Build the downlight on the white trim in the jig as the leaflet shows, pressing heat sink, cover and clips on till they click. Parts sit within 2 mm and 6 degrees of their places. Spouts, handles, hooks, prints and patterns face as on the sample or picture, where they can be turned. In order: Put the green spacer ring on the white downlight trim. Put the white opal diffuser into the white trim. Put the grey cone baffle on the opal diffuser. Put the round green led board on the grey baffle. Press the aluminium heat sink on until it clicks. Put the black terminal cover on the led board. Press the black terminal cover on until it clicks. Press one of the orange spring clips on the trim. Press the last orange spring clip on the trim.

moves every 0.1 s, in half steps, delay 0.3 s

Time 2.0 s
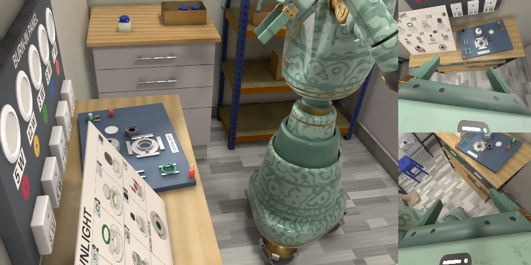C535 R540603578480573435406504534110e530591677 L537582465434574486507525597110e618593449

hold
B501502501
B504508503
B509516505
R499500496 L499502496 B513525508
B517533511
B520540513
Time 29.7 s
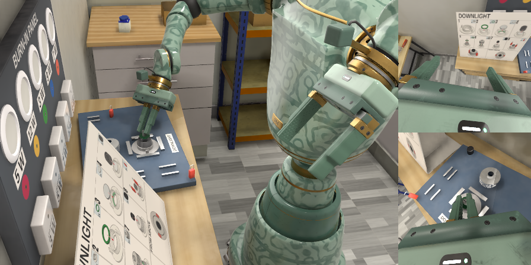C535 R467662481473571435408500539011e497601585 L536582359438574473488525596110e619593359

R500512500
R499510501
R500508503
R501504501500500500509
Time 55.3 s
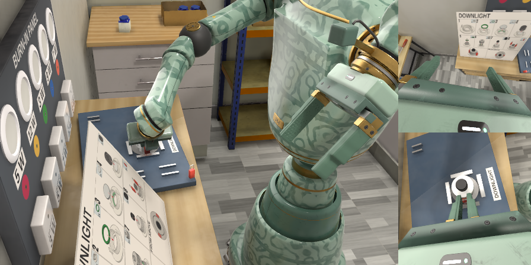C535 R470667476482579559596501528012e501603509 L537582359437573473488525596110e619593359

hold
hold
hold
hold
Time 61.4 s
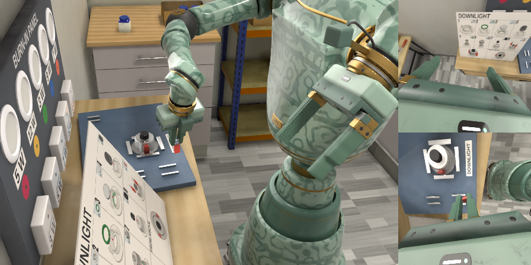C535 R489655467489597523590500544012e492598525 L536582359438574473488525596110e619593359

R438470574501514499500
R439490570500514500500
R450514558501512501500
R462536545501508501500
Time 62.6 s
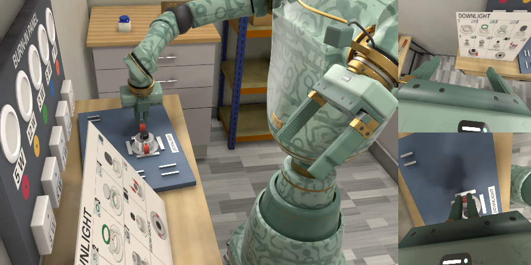C535 R465661494493596525596500526012e489601550 L536582359438574473488525596110e619593359

R501502499
R503506497
R504512496
R502514496
R501516499
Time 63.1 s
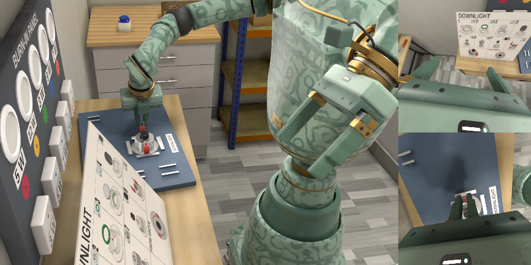C535 R465663494493597525596500527012e489603550 L536582359438574473488525596110e619593359

R500514500
R501510501
R500506500
R500508500
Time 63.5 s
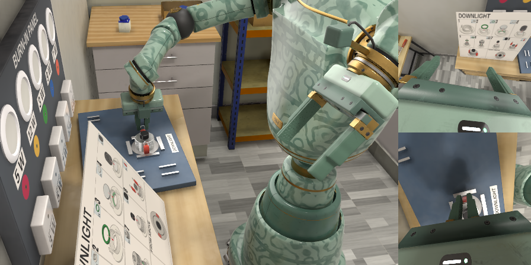C535 R465666493493597525596500527012e490605549 L536582359438574473488525596110e619593359

R501512499
R501520499
R501528499
R501538499
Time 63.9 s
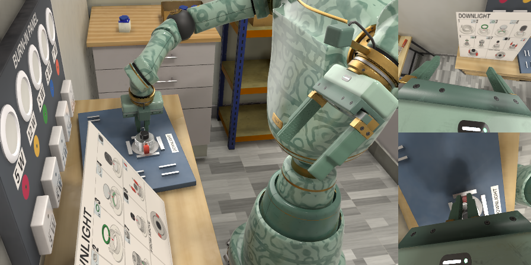C535 R465667493493596525596500527012e490606548 L536582359438574473488525596110e619593359

R500544500
R500546500
hold
R501536501
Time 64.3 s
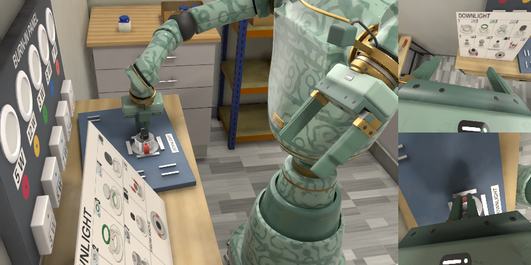C535 R465668493492596525596501527012e491607547 L537582359437573473488525596110e619593359

R493504498500500500500 L490502498
hold
hold
hold
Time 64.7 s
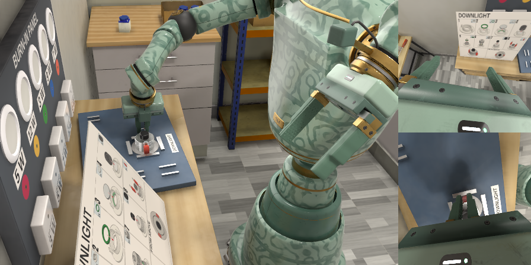C535 R465668493492596525596501527012e491607547 L537582359438573473488525596110e619593359

hold
R497504500
R499502501
R501500501
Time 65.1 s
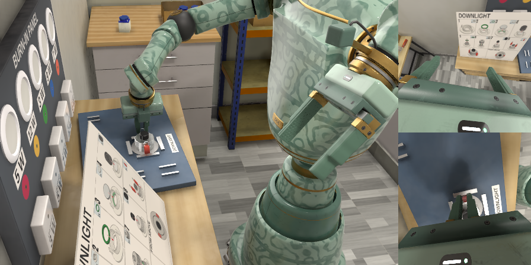C535 R465668493492596526596500528012e490606547 L537582359438573473488525596110e619593359

R501500501500502500510
R499500501500502500509
hold
R500498500500500500500
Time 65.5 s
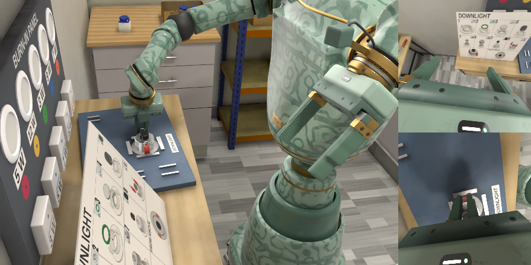C535 R465667493492596525596501527014e490606548 L536583359438574473488525596110e619593359

hold
hold
hold
hold
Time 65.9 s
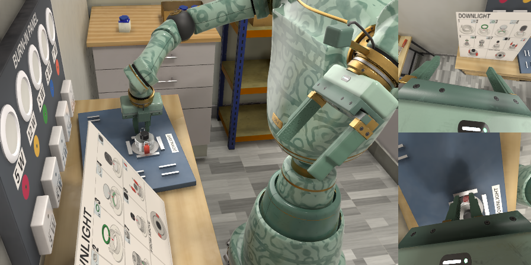C535 R465668493492596526596500527021e490606548 L536582359438574473488525596110e619593359

hold
R503486500
R507468499
R521452500
R540446500
R565454498
R587466495500500497540
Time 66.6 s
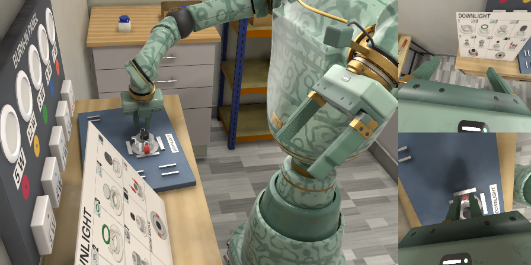C535 R466663493492596525596501527021e490604548 L536583359438574473488525596110e619593359

R598474496500500497540
R599476497500500497540
R589480498501500499519
R578482498e498482486
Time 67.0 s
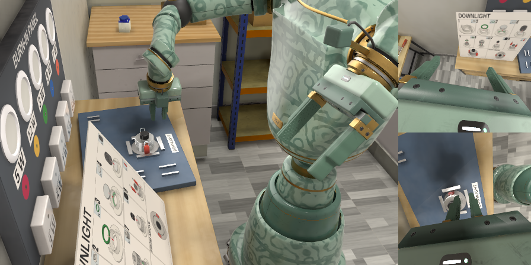C535 R480655492492596525596501527035e488597551 L536583359438574473488525596110e619593359

R558486496
R538492498
R520496501
hold
